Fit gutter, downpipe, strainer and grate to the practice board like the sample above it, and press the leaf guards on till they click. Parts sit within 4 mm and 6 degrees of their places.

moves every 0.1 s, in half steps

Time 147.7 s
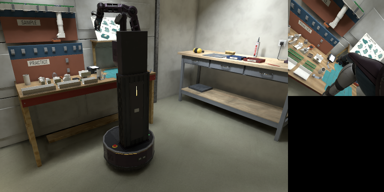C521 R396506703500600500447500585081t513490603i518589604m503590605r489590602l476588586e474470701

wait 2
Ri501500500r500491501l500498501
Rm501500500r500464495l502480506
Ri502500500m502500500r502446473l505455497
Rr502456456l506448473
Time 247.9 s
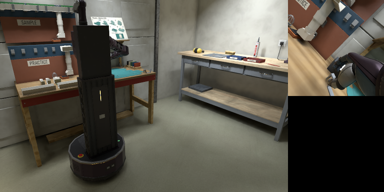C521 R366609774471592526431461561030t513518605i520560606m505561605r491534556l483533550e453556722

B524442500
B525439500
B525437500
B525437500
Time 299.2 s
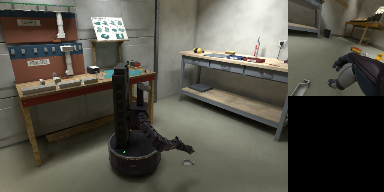C521 R602756594523585548597485479031t513518604i520561605m505561605r492534555l482533550e532693530

R496582558519500512500
R497584554516500509500e530562535
R498582547513500506500e526560537
R501584544512500505500
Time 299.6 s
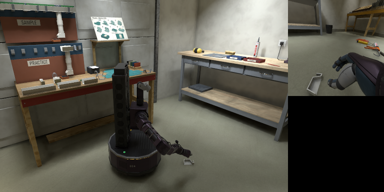C521 R601774606517580558597495478031t513518604i520561605m505561605r492534555l482533550e539705538

R501584538509500505500
R502584531507500504500
R501580525
R501574520501500501500
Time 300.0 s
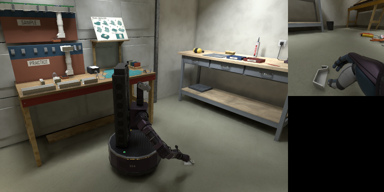C521 R602792613514577563598500478031t513518604i520561605m505561605r492534555l482533550e540720546

R501556514
R502538510
R502522504
R501510501
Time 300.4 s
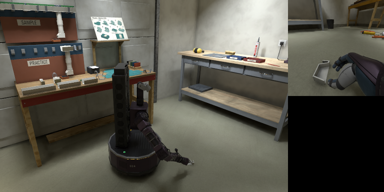C521 R602801615514577563598500478031t513518604i520561605m505561605r492534555l482533550e539728551

R501504501
hold
hold
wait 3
R500498497
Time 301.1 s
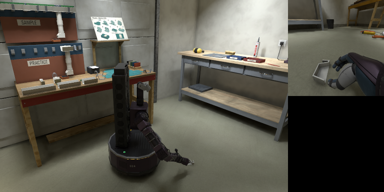C521 R602801615514577563598500478031t513518604i520561605m505561605r492534555l482533550e539728552

hold
hold
hold
R496514510
R495528520501502499500
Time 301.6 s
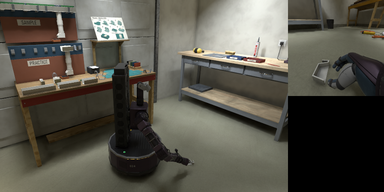C521 R602802615514577563598500478031t513518604i520561605m505561605r492534555l482533550e539729552

R499536528
R505536531
R506534529e491536540
R506530527e491534537
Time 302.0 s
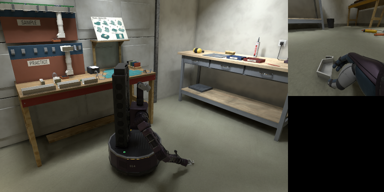C521 R602810622515576563597500477031t513518604i520561605m505561605r492534555l482533550e537737560

R505524521
R504520517
R501514511
R500508508
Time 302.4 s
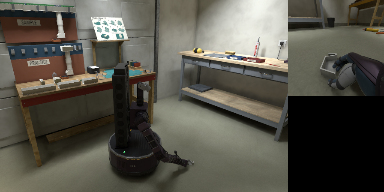C521 R603814625515576563597500477031t513518604i520561605m505561605r492534555l482533550e536741565

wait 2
R500500500
hold
Rt500505500i499494500m500496500
hold
